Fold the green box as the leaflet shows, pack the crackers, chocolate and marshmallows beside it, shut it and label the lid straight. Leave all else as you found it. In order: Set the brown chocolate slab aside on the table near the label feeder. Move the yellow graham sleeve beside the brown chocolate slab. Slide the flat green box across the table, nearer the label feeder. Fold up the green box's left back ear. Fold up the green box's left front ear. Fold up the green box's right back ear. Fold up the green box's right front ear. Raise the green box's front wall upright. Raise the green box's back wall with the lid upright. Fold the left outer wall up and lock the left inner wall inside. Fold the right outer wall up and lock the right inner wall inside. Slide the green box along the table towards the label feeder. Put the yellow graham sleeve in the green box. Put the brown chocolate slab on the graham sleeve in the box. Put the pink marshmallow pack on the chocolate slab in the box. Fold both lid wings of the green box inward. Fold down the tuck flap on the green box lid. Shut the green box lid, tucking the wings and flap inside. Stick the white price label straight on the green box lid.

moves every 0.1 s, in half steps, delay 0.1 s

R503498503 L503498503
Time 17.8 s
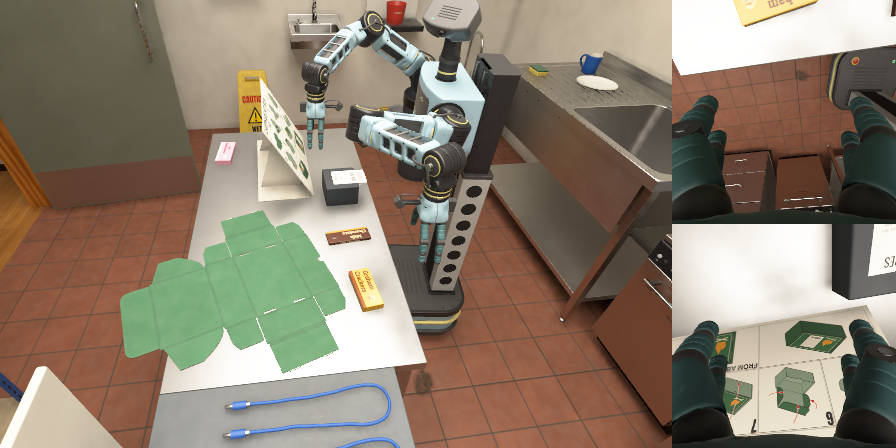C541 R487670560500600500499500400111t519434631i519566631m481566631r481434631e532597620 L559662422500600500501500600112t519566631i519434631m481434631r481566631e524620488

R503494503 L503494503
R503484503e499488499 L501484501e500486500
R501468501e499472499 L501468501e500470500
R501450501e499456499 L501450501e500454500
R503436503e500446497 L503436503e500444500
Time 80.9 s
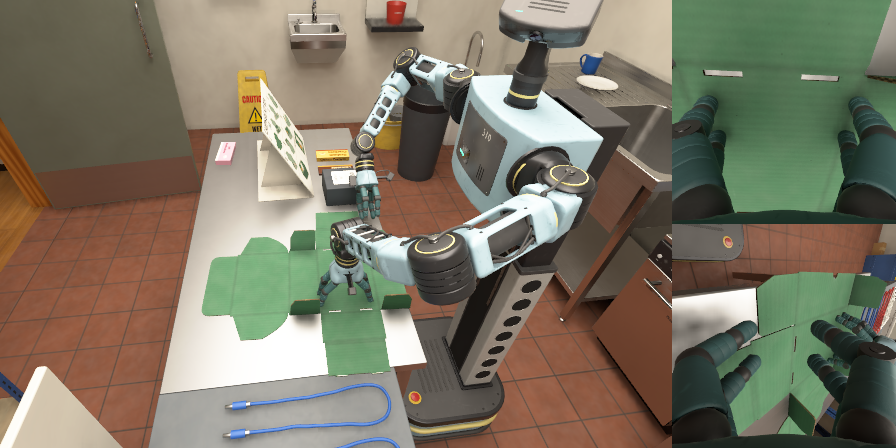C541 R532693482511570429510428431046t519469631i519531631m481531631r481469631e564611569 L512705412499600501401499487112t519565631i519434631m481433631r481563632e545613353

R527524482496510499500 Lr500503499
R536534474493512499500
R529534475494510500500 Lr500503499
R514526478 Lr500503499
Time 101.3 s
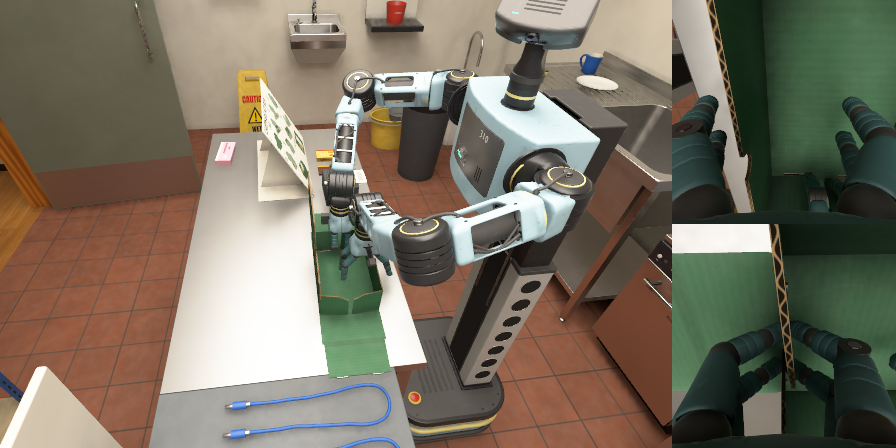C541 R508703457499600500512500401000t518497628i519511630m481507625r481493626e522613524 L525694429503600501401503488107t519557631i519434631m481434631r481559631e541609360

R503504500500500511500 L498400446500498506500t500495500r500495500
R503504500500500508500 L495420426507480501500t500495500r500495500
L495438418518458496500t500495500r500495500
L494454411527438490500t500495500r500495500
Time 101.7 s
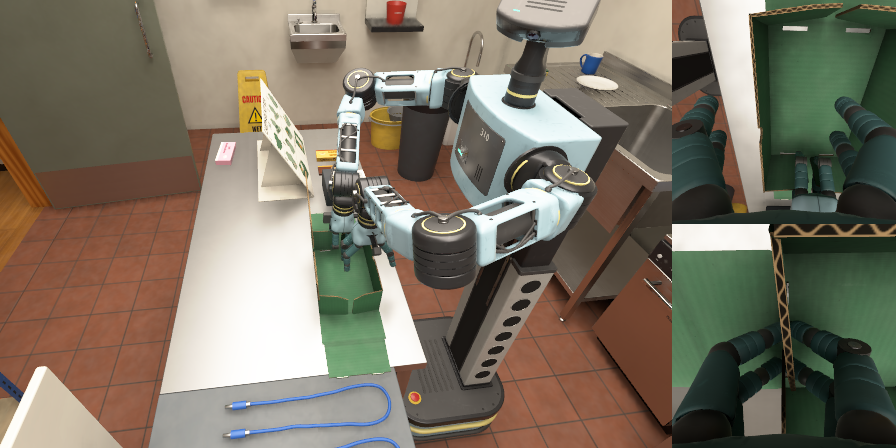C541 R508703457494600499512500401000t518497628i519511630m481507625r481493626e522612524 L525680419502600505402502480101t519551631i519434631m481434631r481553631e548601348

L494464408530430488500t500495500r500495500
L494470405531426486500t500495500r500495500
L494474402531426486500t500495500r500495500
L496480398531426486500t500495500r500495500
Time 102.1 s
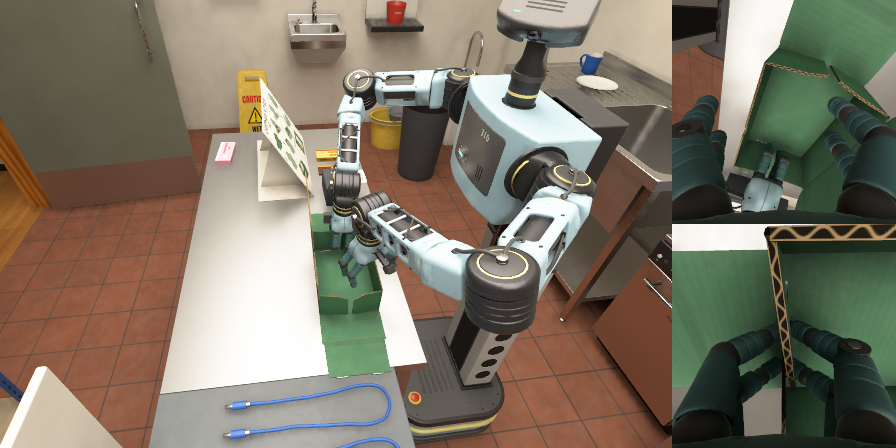C541 R508703457494600499512500401000t518497628i519511630m481507625r481493626e522612524 L524674405503597524418516445095t519545631i519434631m481434631r481547631e565602331

L496484395531428486500t500495500r500495500
L496492390534430483500t500495500r500495500
L494498383537434481500t500495500r500495500
L492512368543438475500t500495500r500495500
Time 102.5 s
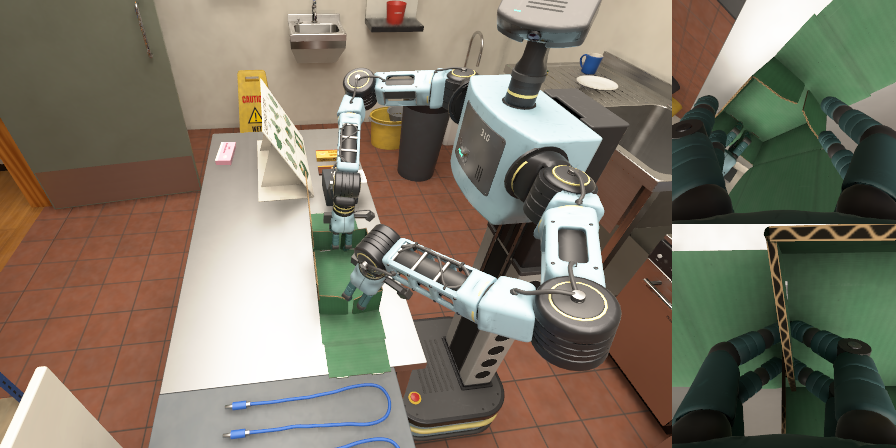C541 R508703457494600499512500401000t518497628i519511630m481507625r481493626e522612524 L523672387498591542448535422089t519539631i519434631m481434631r481542631e585605322

L490522356547444471500t500495500r500495500
L489536346551448467500t500495500r500495500
L489544346553450465500t500495500r500495500
L492548360554450467500t500495500r500495500
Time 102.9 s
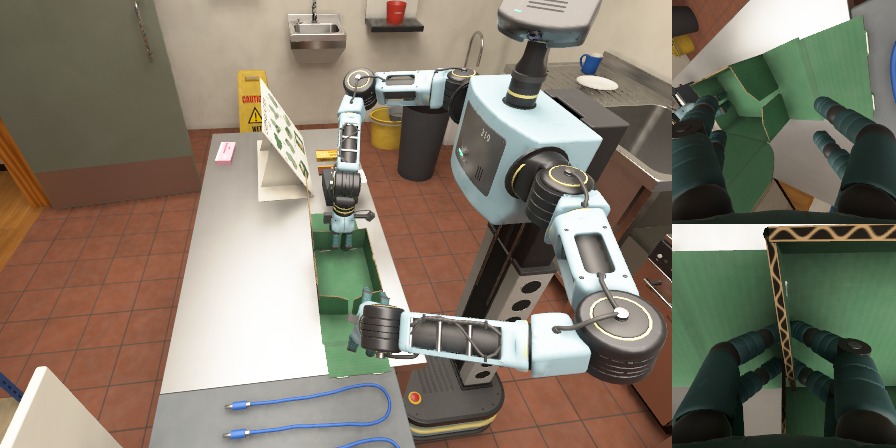C541 R508703457494600499512500401000t518497628i519511630m481507625r481493626e522612524 L521677364497576565480563425083t519533631i519434631m481434631r481536631e594608320

L493550381553452468500t500495500r500495500e456528509
L497548411538464476500t500495500r500495500e453530512
R501504501497500500500 L498544435524480488500t500495500r500495500e459530515
R501502504484500498500 L501540458t500495500r500495500e469532514
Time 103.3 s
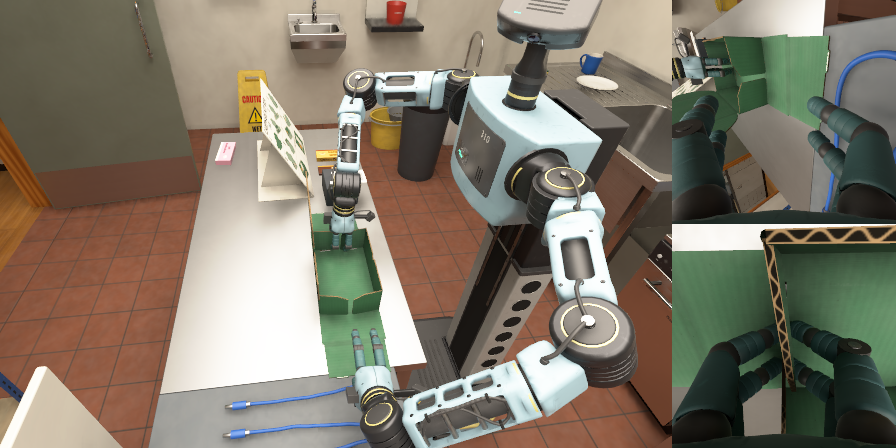C541 R508703457494600499512500401000t518497628i519511630m481507625r481493626e522612524 L520684347491558581506581442077t519526631i519434631m481434631r481531631e588613322

R501504507466498497500 L505540473506498500500t500495500r500495500e473538512
R501504510451498495500 L504530487503498500500t500495500r500495500
R501504510444496494500 Lt500495500r500495500
R501504510441496494500 Lt500495500r500495500
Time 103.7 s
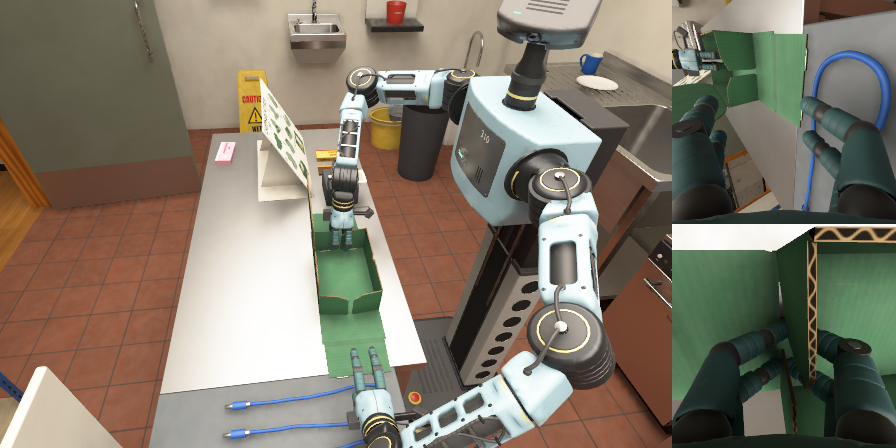C541 R508703457497597478513478403000t518498628i519512630m481507626r481493625e527614535 L520690343490556583507583445070t519520631i519434631m481434631r481525631e585617323

R501506510441496494500 Lt500495500r500495500
R500506511441498494500 Lt500495500r500495500
R498506513442498495500t500498502 Lt500495500r500495500
R497506511455498497500t501497503 Lt500495500r500495500
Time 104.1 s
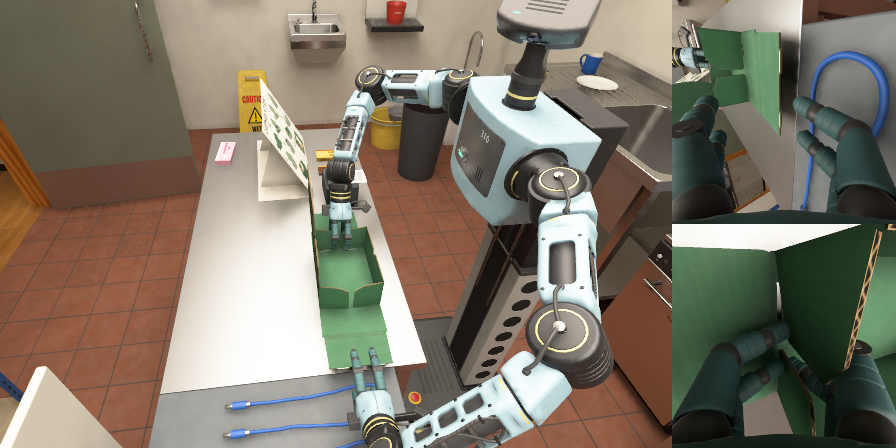C541 R508703458502586448513449415000t518498628i519513631m481508626r481493625e535619547 L520690343490556582507583445064t519514631i519434631m481434631r481519631e585617323

Rt501496504 Lt500495500r500495500
R499504504487500501500t501499502i500491497 Lt500495500r500495500
R500504500t501503500i500493497m500487493 Lt500495500r500495500
Rt500505497 Lt500495500r500495500
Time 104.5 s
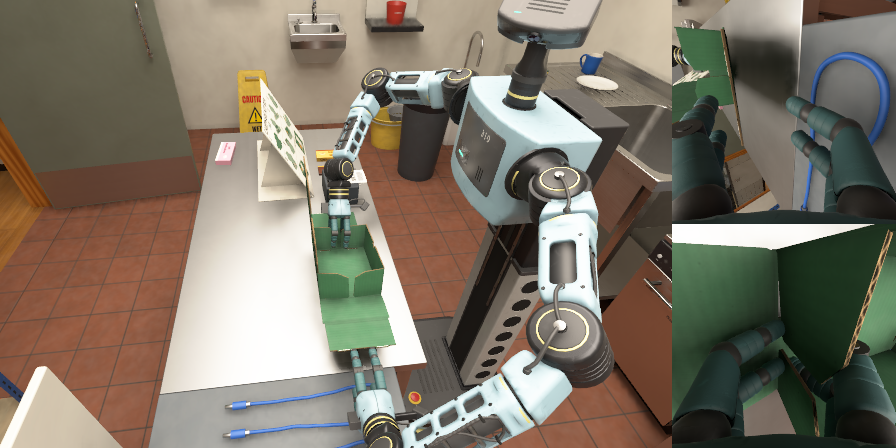C541 R508703458502579439513439422000t519494631i519511630m481508626r481494625e539621550 L520690343490556582507583444058t519508631i519434631m481434631r481514631e585617323

Lr500495500
Lr500495500
Lr500495500
L501498501i500501500
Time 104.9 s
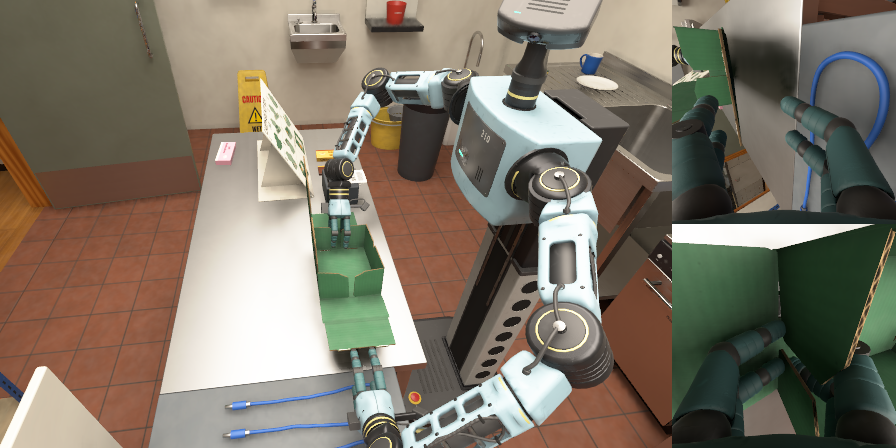C541 R508703458502579439513439422000t519495630i519511630m481508626r481494625e539621550 L520690343490556582507583444054t519504631i519434631m481434631r481508631e585617323

Lt500492496i500515504m500515504r500488494
Lt500499500i500503500m500503500r500497500
L501498501t500502501i500502499m500503499r500500501
Li500499498m500499498
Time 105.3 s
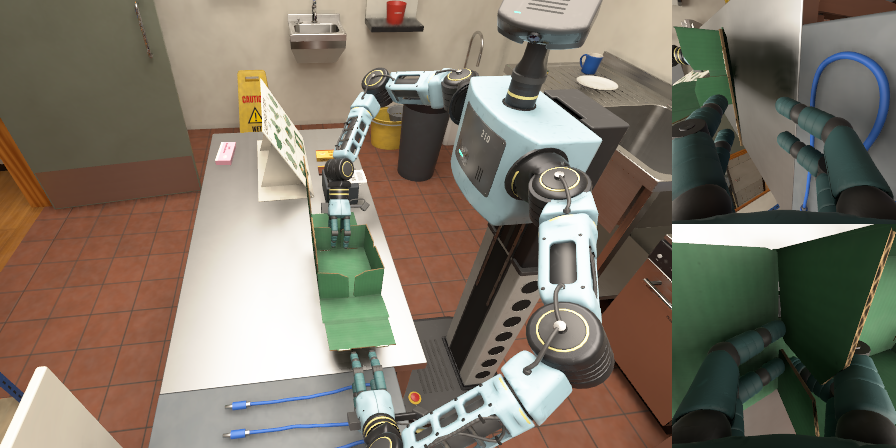C541 R508703458502579439513439422000t519495630i519511630m481508626r481494625e539621550 L520690343490556582507583444046t519502631i519440632m481440632r481503630e585617323

Li500501499m500502499
Li500503499m500503499
Li500504500m500504500
Li500504500m500504500
Li500504500m500505500
L504506504i500504500
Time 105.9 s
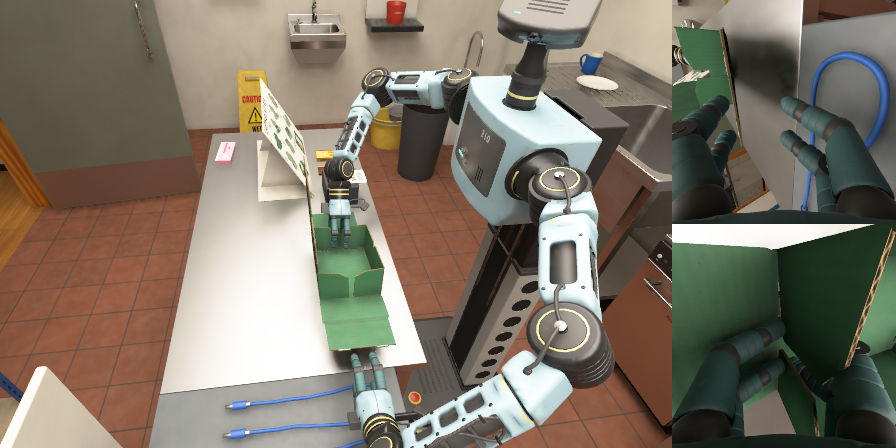C541 R508703458502579439513439422000t519495630i519511630m481508626r481494625e539621550 L520690343490556582507583444043t519504631i519445631m481445631r481504631e585617323

L508516511i500504500m500505500
L510522521500498500500i500504500m500505500
L510524533i500504500m500505500e514510500
L508520543i500504500m500505500e518512499
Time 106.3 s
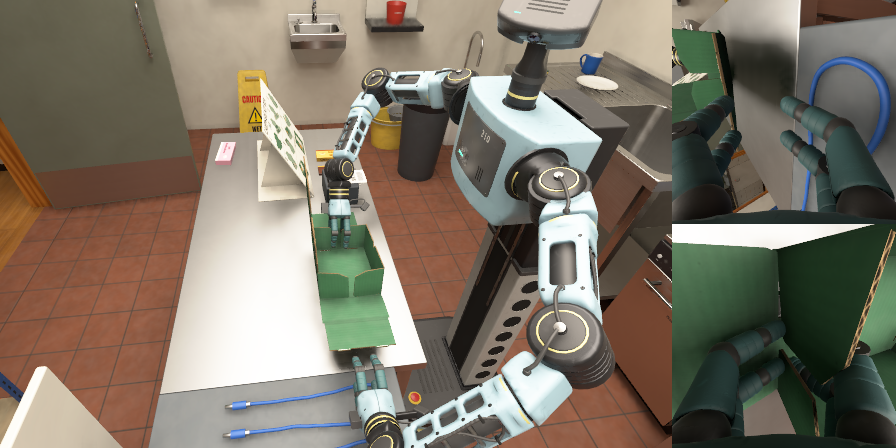C541 R508703458502579439513439422000t519495630i519511630m481508626r481494625e539621550 L522693346490556582507583445039t519504631i519449631m481451631r481504631e586618323

L505514551500498500500i500504500m500505500
L501508564i500504500m500505500
L495502575i500504500m500505500
R503504497518500502500 L492494586i500504500m500505500
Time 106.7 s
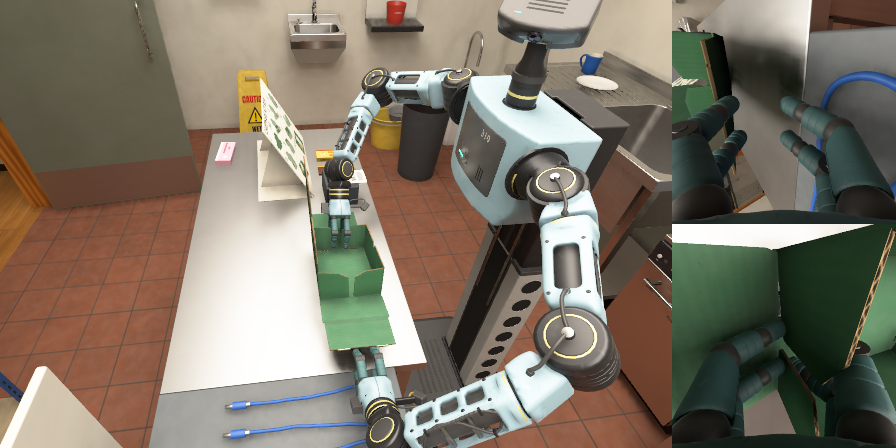C541 R508703458502579439513439422000t519495630i519511630m481508626r481494625e539621550 L522695355489556582508583444034t519504631i519454631m481456631r481504631e588619323

R503504494547502505500e448460450 L490488590i500504500m500505500
R503502492572504508500 L490486593i500504500m500505500
R502502490586506511500 L489488592i500504500m500505500
R500502492592508514500 L490490585i500504500m500505500
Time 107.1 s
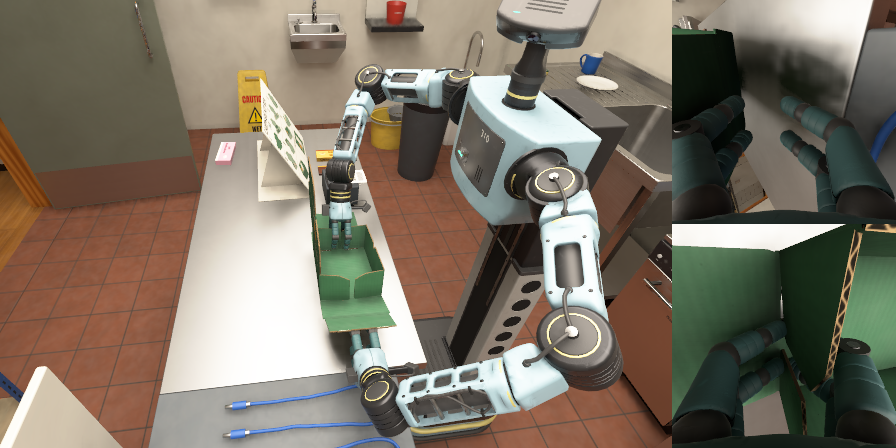C541 R509704458499594466514466407000t519496629i519511630m481507626r481493625e530615540 L519693370489556582508583444030t519504631i519459631m481462631r481504631e589619323

R497502491593508512500t500504498 L492490575i500504500m500505500
R499504493595508514500i500494498m500489494e446486321 L495494555i500504500m500505500
R497506491593508512500t500505498m500490495r500512494 L497496534i500505500m500505500
R500506492575506511500i500496499r500513493 L498498516i500505500m500505500
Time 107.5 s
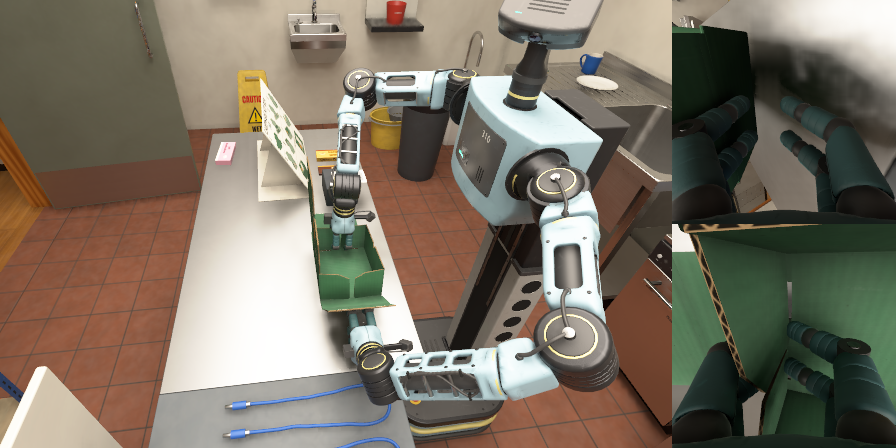C541 R509704457493599516510516402000t519494630i519509628m481506624r481492626e520611515 L519692379489556582508583445024t519504631i519464631m481467631r481504631e587619323

Li500505500m500505500
Li500505500m500505500
R500506503508500503500 Li500505500m500505500
Li500505500m500505500
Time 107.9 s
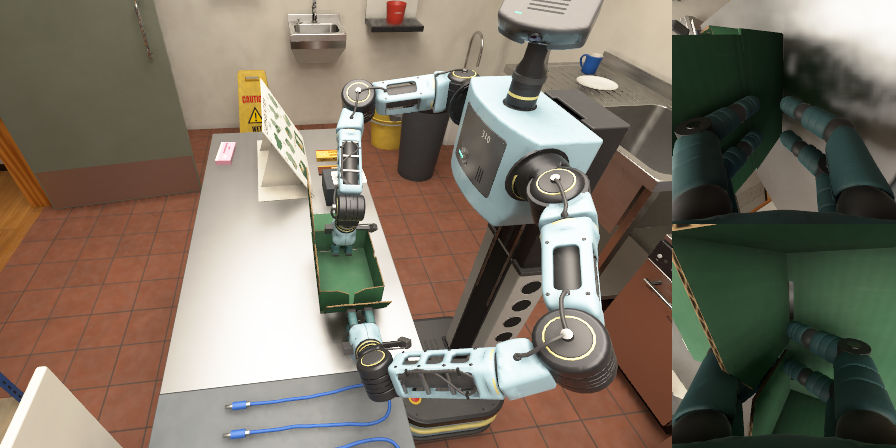C541 R508703457491594534508535407000t519494630i519509628m481506624r481492626e520612503 L518692380489556582508583445015t519504631i519473631m481473631r481504631e587619323

Li500505500m500505500
Li500505500m500505500
Li500505500m500505500
Lt500506500i500509500m500509500r500508500
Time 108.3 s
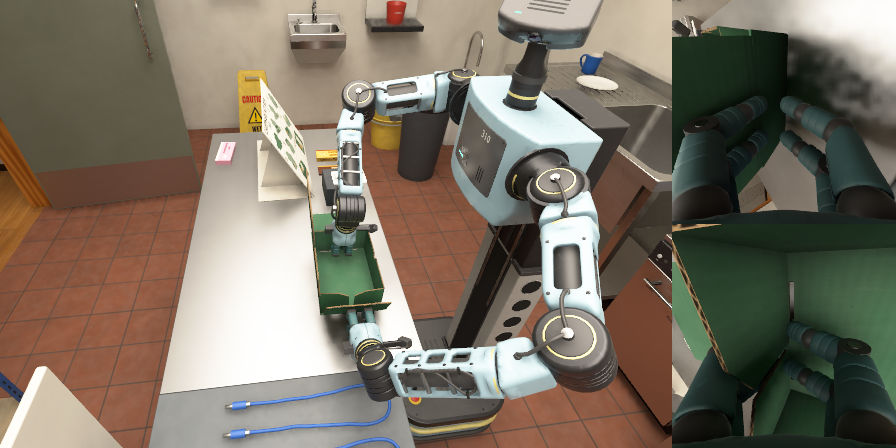C541 R508704457490593535508536407000t519494630i519509628m481506624r481492626e520613503 L518692380489556582508583445009t519504631i519479631m481479631r481504631e587619323

L498498510501500501500t500519500i500496500m500496500r500522500
L497498517504500501500t500525500i500481500m500483500r500530500
Rt500505498 L495498524506500500500t500524500i500476500
L495496527506500500500i500480498m500486499
